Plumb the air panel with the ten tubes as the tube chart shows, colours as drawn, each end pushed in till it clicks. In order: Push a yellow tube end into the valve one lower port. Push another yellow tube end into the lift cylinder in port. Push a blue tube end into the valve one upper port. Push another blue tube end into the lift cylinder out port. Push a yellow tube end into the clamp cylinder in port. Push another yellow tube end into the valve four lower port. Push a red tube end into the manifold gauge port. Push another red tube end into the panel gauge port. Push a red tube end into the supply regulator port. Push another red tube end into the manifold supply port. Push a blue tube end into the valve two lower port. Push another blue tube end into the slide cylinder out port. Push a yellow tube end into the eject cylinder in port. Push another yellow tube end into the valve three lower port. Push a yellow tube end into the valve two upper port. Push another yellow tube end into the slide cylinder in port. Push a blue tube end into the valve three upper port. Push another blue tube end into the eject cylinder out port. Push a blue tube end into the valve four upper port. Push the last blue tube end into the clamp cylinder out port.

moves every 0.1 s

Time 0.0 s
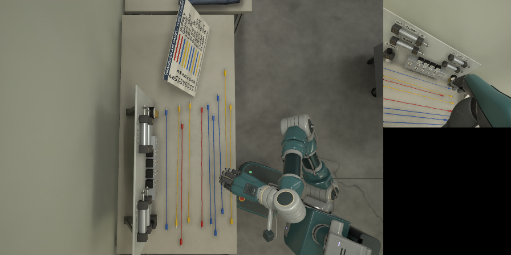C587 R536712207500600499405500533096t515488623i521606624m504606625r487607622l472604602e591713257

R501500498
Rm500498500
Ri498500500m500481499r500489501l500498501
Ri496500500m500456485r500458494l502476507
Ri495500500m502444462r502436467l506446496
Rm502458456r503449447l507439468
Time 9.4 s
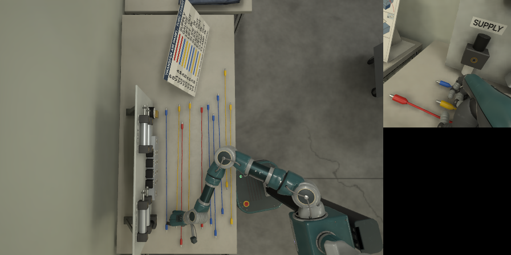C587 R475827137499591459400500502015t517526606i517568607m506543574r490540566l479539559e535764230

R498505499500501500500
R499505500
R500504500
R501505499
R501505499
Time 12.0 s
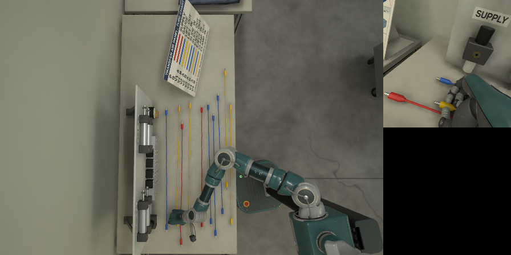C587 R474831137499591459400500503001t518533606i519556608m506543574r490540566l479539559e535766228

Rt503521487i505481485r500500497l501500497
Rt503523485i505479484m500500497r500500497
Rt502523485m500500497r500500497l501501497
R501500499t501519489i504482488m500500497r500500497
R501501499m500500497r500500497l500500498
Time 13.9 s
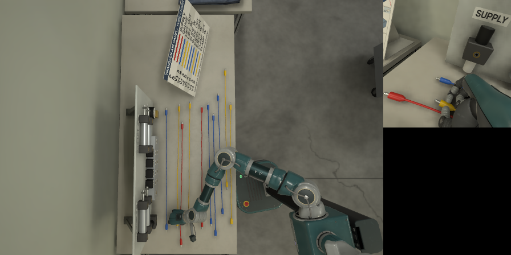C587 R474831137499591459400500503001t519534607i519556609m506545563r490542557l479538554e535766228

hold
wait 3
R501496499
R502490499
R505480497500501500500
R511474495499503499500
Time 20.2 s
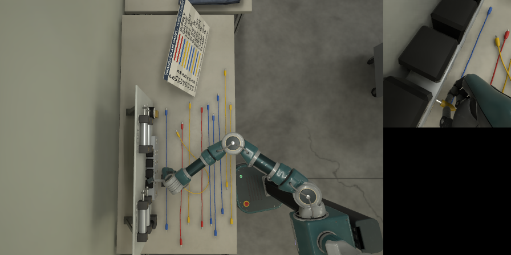C587 R455818196470578445497556583000t517535606i519556609m506545563r490542557l479538554e540755243

R501497499
R507497499
R513498499
R518499499
R517499500
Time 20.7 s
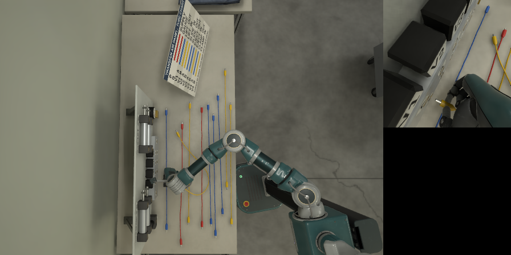C587 R459818195469578445497556582000t517535606i519556609m506545563r490542557l479538554e543755247

R513499499
hold
hold
R501500499
hold
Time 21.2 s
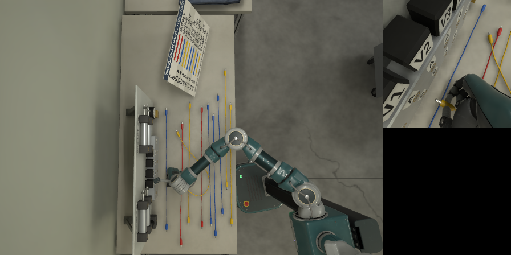C587 R462818196470578445497556583000t517535606i519556609m506545563r490542557l479538554e544755249

hold
hold
R497499499500501498500
R492500499500502496500
R489500498500503496500
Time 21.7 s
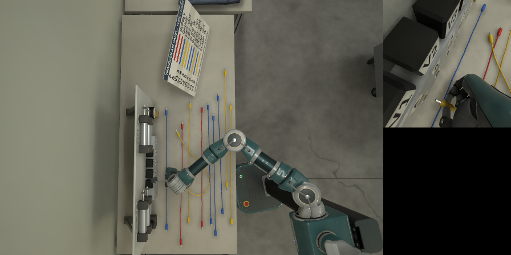C587 R460818196472579446501557582000t517535606i519556609m506545563r490542557l479538554e542755246

R490500498500503497500
R493498499
R496498500
R497499500
R498499499
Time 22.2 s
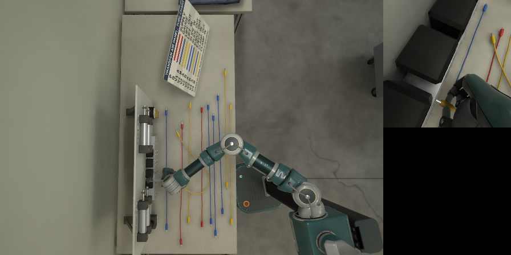C587 R456818195472580446503557582000t517535606i519556609m506545563r490542557l479538554e540755243

R498499499
R497499499
R497499499
R497499499
hold
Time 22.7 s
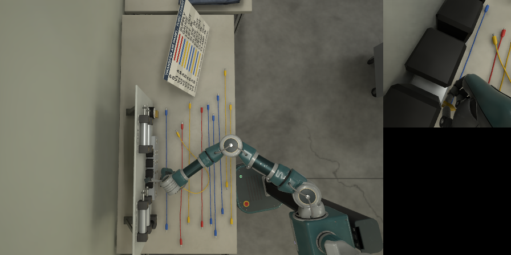C587 R455818195472580446504557582000t517535606i519556609m506545563r490542557l479538554e539755241

hold
hold
hold
R498499499
R495498499
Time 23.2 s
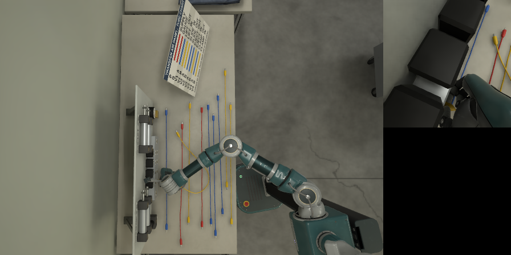C587 R454818195472580446504557582000t517535606i519556609m506545563r490542557l479538554e538755240

R494498499
R493498499
R492498498
R492498498
R493498498
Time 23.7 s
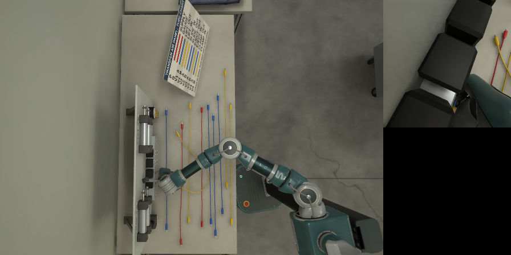C587 R452818195472580446504557582000t516535606i519556609m506545563r490542557l479538554e537755238

hold
R494498499
hold
hold
R497499499
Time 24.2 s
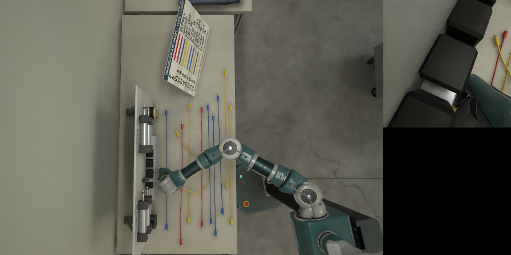C587 R452818195472580446504557582000t516535606i518556609m506545563r490542557l479538554e537755238

R501499499
R503499499
R505499498
R505499498
hold
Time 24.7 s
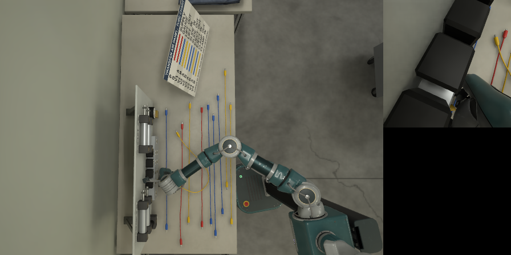C587 R453818195472579446503557582000t517535606i519556609m506545563r490542557l479538554e538755240

hold
hold
hold
Rt502513493i503486492l500499500
Rt500501499i500498499l500500501
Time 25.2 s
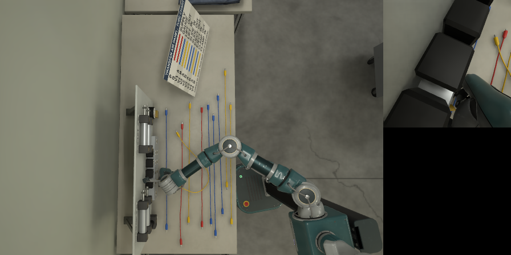C587 R453818195472579446503557582000t518535607i518556609m506545563r490542557l479538554e538755240

Rt500499500i500501500l500501500
Rt499498500i500502500l500501500
Rt499498500i500502500
Rt499497500i500502500
Rt500493501i499509499m500499504r500498502l501500502
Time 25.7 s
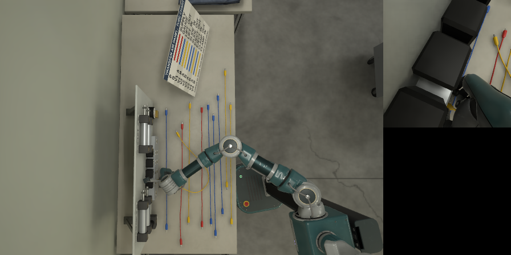C587 R453818195472580446503557582006t517531607i518559609m506545563r490542557l478539554e538755240

Rt500494500i499510498m500500506r500499504l500501503
Rt500498500i499506499m500500506
Rm500500506r500500502l500501503
Ri500499500m500499505r500499505
Rm500499504
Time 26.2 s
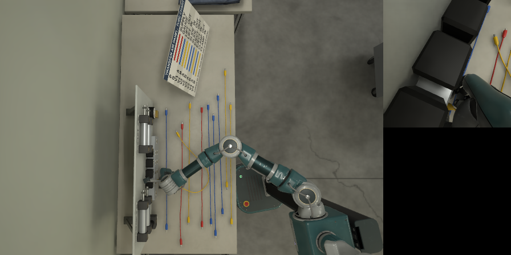C587 R453818195472580446503557582012t517528607i517567608m506543573r490540563l478540558e538755240

Rm500500502r500499504l501500501
Rr500500502
R503497501
R506493504
R508489508501501500500
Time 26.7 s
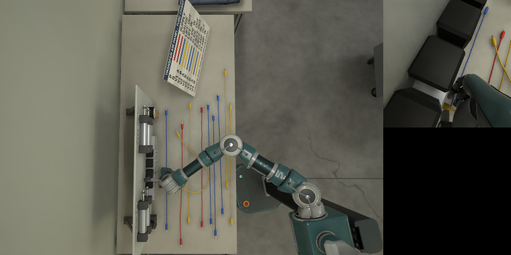C587 R454816197472580447504557582012t517528607i517567608m506544574r490540566l479539559e539755241

R510487512502502500500
R511488517505505500500
R511490522508510500500
R510492525510513499500
R510493527511514499500e500491503
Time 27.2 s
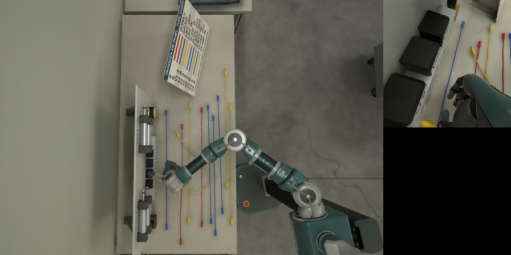C587 R459812209465586462518546587012t517528607i517567608m506544574r490540566l479539559e542751247

R510494529512514499500
R510495529512514500500
R510496528512515500500
R510498528512515499500
R510500529511515499500
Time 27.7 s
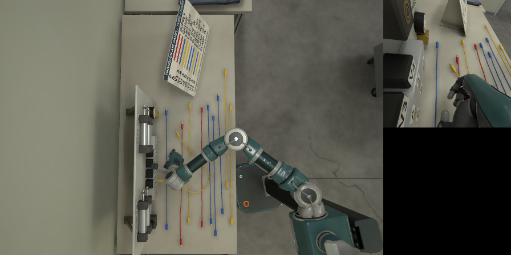C587 R464810226460591492542526587012t517528607i517567608m506544574r490540566l479539559e542748248

R511502531509515498500
R512504533507516497500
R512506533507517497500
R512508533507517497500
R512508532507517497500
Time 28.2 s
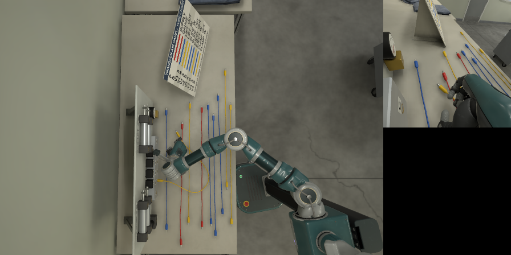C587 R470814245466593516568512572012t517528607i517567608m506544574r490540566l479539559e543750248

R512510531507517497500
R511512527506516497500
R509515522506514497500
R506519515505511498500
R504520509503507498500
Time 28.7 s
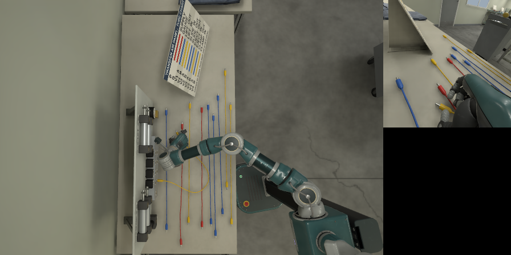C587 R474822258477592533584502554012t517528607i517567608m506544574r490540566l479539559e540754244

R503516503502504499500
R502510500
R502504499
R502500500500500500500
hold
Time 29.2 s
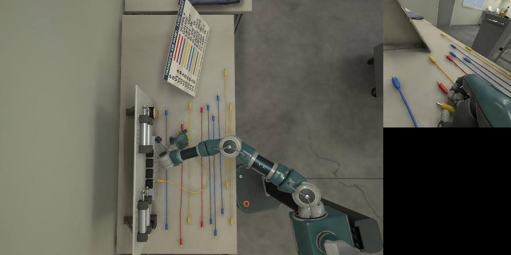C587 R475826259479592534586501552012t517528607i517567608m506544574r490540566l479539559e539757241

R501499499
R502500498
R503501498500501500500
R504503499500502500500
R504504498500502500500
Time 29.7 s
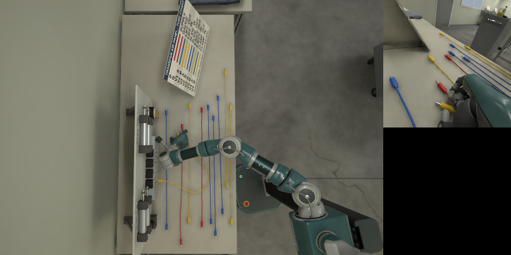C587 R475828259480592535587500550012t517528607i517567608m506544574r490540566l479539559e539758241

R504504498
R503504498500501500500
R503505499
R502505499
R502504499
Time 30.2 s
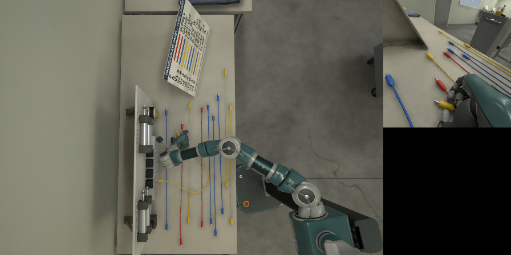C587 R476831259480592535587500549012t517528607i517567608m506544574r490540566l479539559e539759240

R502504499
R501505499
R501499499
hold
hold
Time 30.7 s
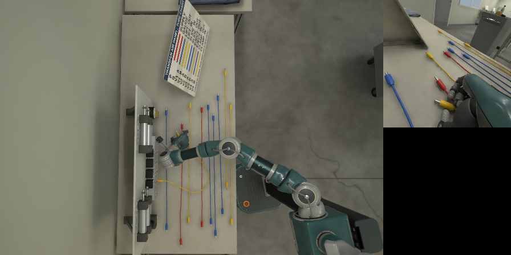C587 R476831259480592535587500549012t517528607i517566607m506544574r490540566l479539559e539759239

hold
hold
hold
Rt500502500i500498501
Rt500505500i500495501
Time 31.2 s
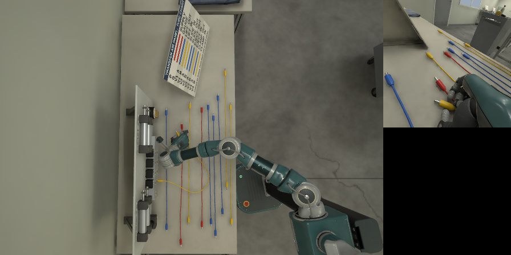C587 R476831259480592535587500549010t517529607i518566608m506544574r490540566l479539559e539759239

hold
Ri500495500
Ri501495500
Ri501495500
Rt501502499i501495500
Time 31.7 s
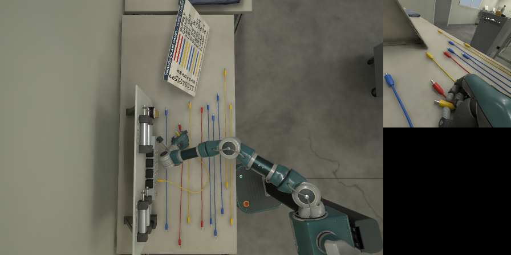C587 R476831259480592535587500549003t517533607i519558608m506544574r490540566l479539559e539759239

R501500499t500503499i500495500
Rt500503498i500496498
Rt501512493i502488493m500500498r500500498l500500498
Rt503521487i505481486m500500497r500500497
Rt503523486i505479485m500500497l501500497
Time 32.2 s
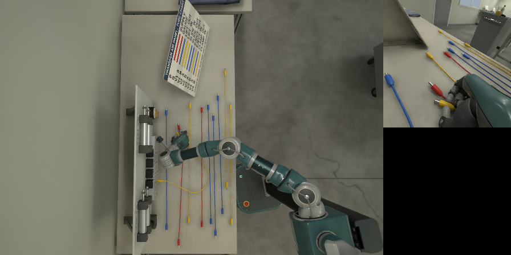C587 R476831259480592535587500549000t518535606i519557608m506544572r490540564l479540558e539759239

Rm500500497r500500497
Rm500500497r500500497l501501498
R501501499t503522485m500500497l500500498
Rm500500497r500500497l500500498
hold
Ri505478484m500500497r500501497l500501498
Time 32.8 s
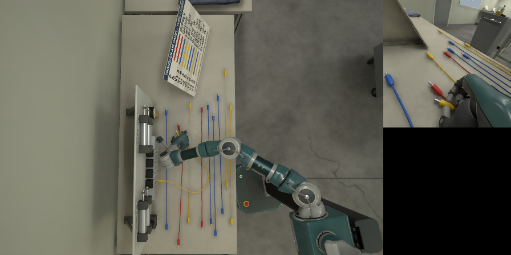C587 R476831259480592535587500549000t518535606i518557608m507544567r490540559l479540554e539759239

hold
hold
Rt503522485m500501498r500501499l500501498
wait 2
Rr499501499l502497502
hold
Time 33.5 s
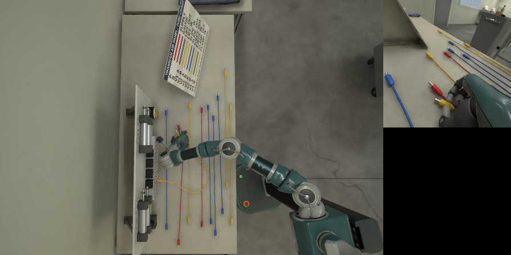C587 R476831259480592535587500549000t518535606i519557608m507545563r490542557l479540552e539759239

Rl502497503
hold
hold
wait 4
R501495499
R501488499
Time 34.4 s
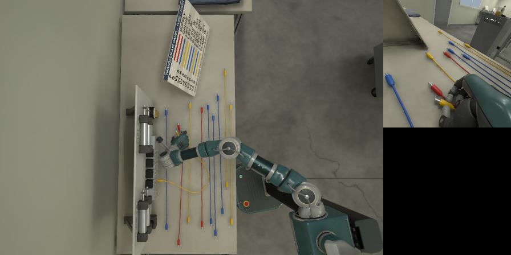C587 R476830258480592535587500549000t518535607i519556609m507545563r490542557l480538554e539759239

R501479501500498500500
R501472502500496501500
R500466506499491501500
R498463508497485502500
R497461510497483502500
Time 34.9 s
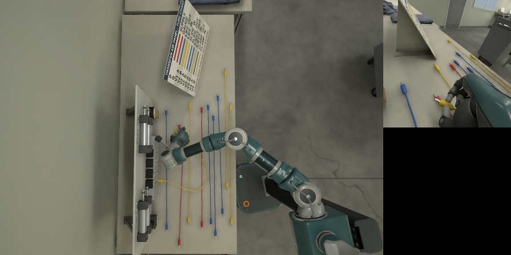C587 R475814261473592528577504563000t518535607i519556609m507545563r490542557l480538554e544751249

R497459510497482502500
R496458510497482502500
R497458511497482503500
R497458511497482502500
R496457512496482501500
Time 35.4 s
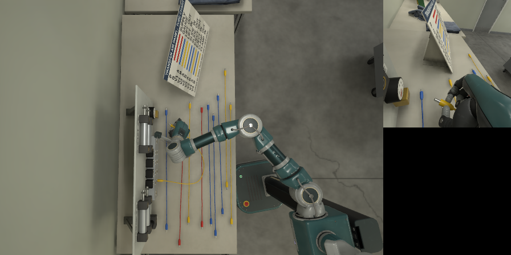C587 R472791267463592511552510585000t518535607i519556609m507545563r490542557l480538554e554741261

R496457512496482501500
R496457512496482501500
R496457511496482501500
R496457510496482501500
R496461508496483501500
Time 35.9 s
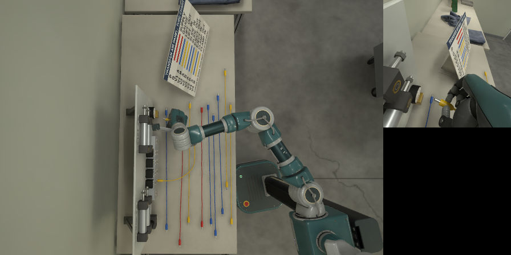C587 R469768273461592491520519596000t518535607i519556609m507545563r490542557l480538554e563735267

R496465504497485501500
R494468499499488500500
R494470495500491500500
R495478493500494500500
R497486494500497501500
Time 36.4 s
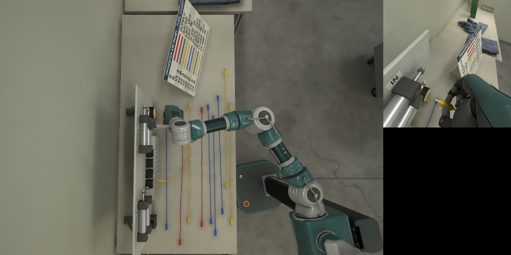C587 R465754271463591482503521598000t518535607i519556609m507545563r490542557l480538554e562731266

hold
R501497498
R502499499
hold
hold
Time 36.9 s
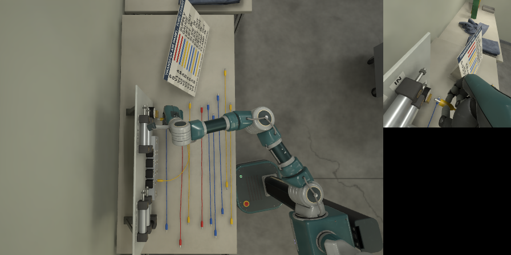C587 R465753271463591482502521598000t518535607i519556609m507545563r490542557l480538554e561730266

hold
hold
hold
hold
R496499498500499498500
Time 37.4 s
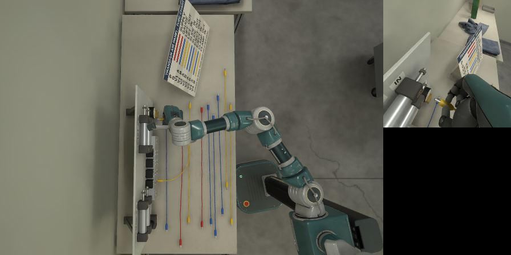C587 R465753271463591482502521598000t518535607i519556609m507545563r490542557l480538554e561730266

R489499498500498497500
R485498498500497497500
R487498499500498498500
R492498499
R496498499
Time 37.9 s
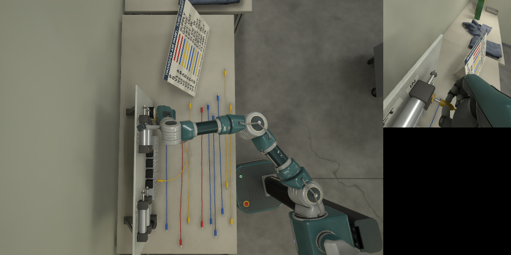C587 R458753270468592480500521598000t518535607i519556609m507545563r490542557l480538554e554729261

R498498499
R498499499
R498499499
R497499499
R497499499
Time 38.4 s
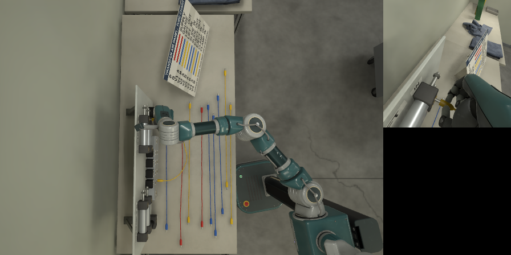C587 R456753271467592480500521598000t518535607i519556609m507545563r490542557l480538554e552728259

R498499499
R499499499
hold
hold
hold
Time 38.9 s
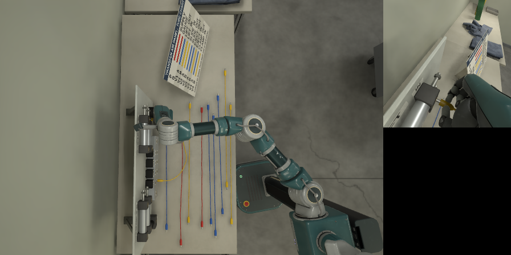C587 R456753271467592480500521598000t518535607i519556609m507545563r490542557l480538554e551728258

R498499497
R495499496
R494499496
R494498496
R493499496
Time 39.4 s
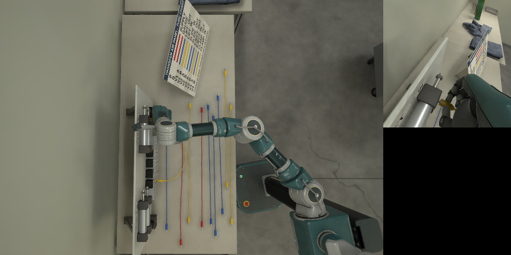C587 R454753271467592480501521598000t517536606i518557609m507545563r490542557l480538554e550728256

R492499496
R492499496
R494499496
hold
hold
hold
